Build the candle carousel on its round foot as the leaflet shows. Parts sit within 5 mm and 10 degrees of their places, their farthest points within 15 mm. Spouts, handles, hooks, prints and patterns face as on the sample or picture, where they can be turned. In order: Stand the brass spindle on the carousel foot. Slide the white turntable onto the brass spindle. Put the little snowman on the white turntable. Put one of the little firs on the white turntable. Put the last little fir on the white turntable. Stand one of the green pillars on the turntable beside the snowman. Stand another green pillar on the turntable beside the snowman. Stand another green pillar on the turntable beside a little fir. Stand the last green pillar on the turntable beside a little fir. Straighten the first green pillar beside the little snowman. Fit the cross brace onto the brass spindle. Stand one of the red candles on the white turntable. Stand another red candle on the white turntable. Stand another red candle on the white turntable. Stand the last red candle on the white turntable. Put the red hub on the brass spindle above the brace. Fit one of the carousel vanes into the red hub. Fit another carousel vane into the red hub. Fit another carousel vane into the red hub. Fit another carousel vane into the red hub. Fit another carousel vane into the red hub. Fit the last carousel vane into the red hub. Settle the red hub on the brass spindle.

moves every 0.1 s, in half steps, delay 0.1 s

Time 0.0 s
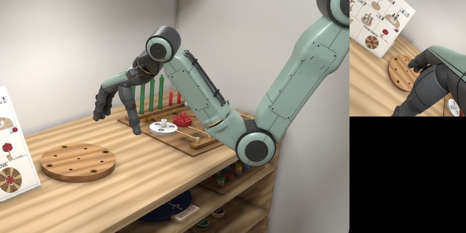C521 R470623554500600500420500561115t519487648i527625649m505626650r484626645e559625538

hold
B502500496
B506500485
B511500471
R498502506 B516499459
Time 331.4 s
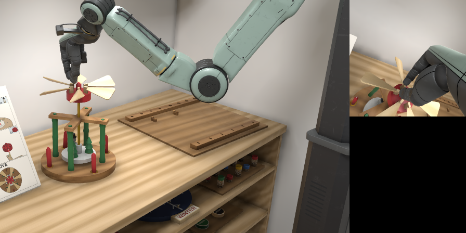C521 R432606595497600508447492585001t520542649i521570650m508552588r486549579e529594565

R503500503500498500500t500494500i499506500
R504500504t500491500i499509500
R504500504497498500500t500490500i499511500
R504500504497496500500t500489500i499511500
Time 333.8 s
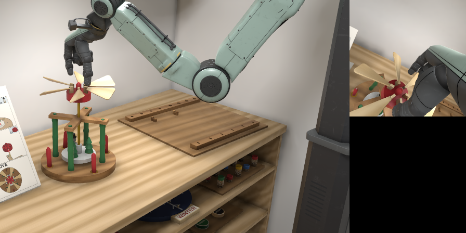C521 R437606598500600501438499579055t519505649i519607650m508552589r487548579e531595569

R501518501503500500500
R500528500
R499536499
R501542499501500499500
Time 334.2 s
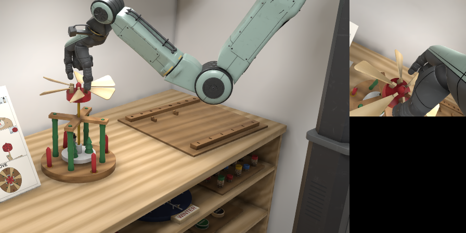C521 R437612598500600502438499579055t519505649i519607650m508552589r487548579e534597568

R501540499
R500530500
R501520501
R501510501
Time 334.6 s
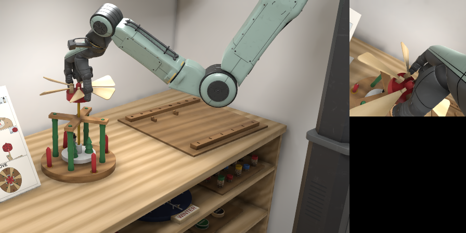C521 R437619598501600502438498579055t519505649i519607650m508552589r487548579e536598568

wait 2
Rt500501500
Rt500504500i500497500
hold
Rt500504500i500497500
Rt500504500i500497500
Ri500497500
Rt500503500i500496500
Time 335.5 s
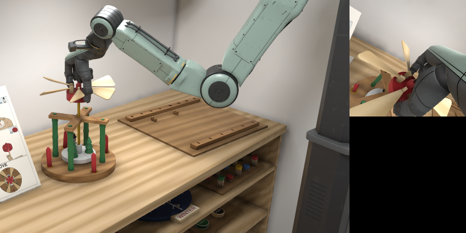C521 R437619599500600502438498579047t519511649i519603650m508552589r487548579e537598568

Rt500504500i500496500
Ri500496500
Rt500502500i500498500
Rt501508500i501492500m500500498r500500498
Rt501514499i501487499m500500496r500500496
Rt501515499i502486499
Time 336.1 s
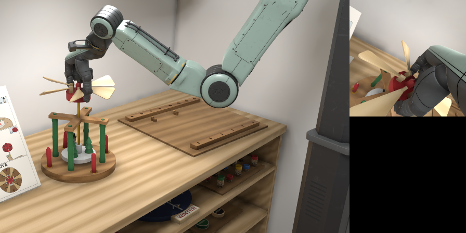C521 R437619599500600502438498579043t519513649i519599650m508552588r487549578e537598568

Rt501516498i502484498m500500496r500500497
Rt501517498m500500496r500500497
Rm500500496r500500497
Rm500500496r500501497
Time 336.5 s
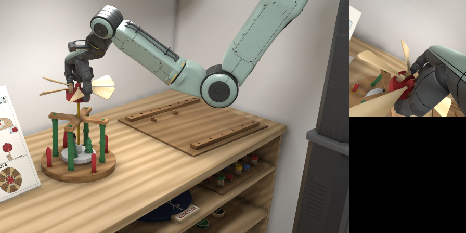C521 R437620599500600502438498579042t520514649i520599650m508552583r487549574e537598568

Ri501484499m500500496r500501497
hold
Rm500501497r500501497
hold
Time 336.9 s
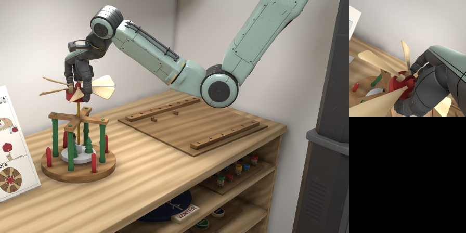C521 R437620599500600502438498579042t520514649i520599650m508553578r487550570e537598568

hold
R503500500499502501500m500501499r500502499
R503500500496504502500
hold
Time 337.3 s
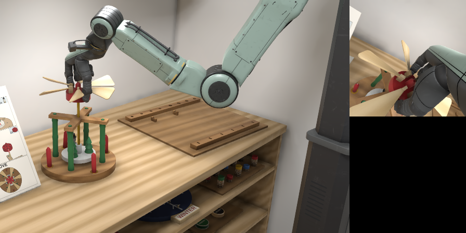C521 R437620598500600502439499579043t520514649i520599650m508554576r487552568e537599568

hold
R500498500499500501500
R501498499
R501500499
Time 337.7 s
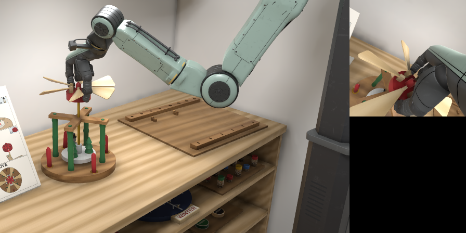C521 R437620598499600500440500580043t520514649i520599650m508554576r487552568e537599568

hold
hold
R500500500499500501500
R501498501
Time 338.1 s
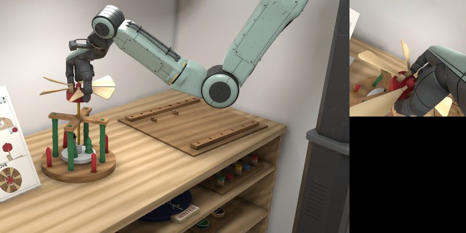C521 R437620598499600500440499580043t519515649i519599650m508554576r487552568e537599568

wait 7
Rt500508500i500492500
Rt500501500i500499500
R500498500t500499500i500501500
hold
Rt500499500i500501500
Rt500499500
Rt500495500i500505500m500500501r500500501
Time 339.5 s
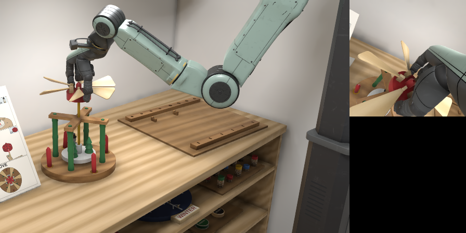C521 R437619598498600499440499580047t519512649i519602650m508554576r487552568e538599568

Rt500493500i500506500m500499506r500498505
Rm500500507r500499506
Rt500497500i500501500m500500507r500499506
Rm500500506r500499506
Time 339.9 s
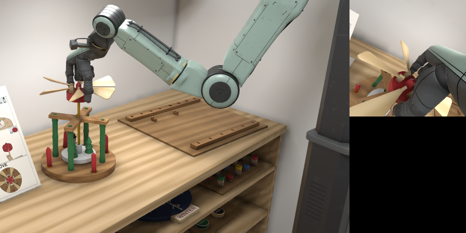C521 R437619598498600499440499580056t519506649i519607650m508554583r487551574e537599568

Rm500499505r500498505
Rm500499504r500498504
Rm500499503
R500496500
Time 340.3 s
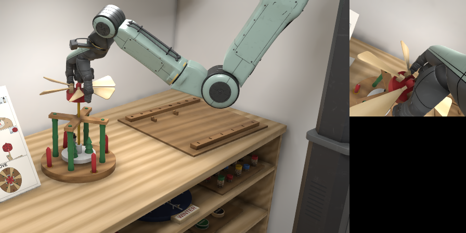C521 R437619598498600499440499580055t519505649i519607650m508553589r487548579e537599568

R500490500
R500478500
R500466500
R500458500
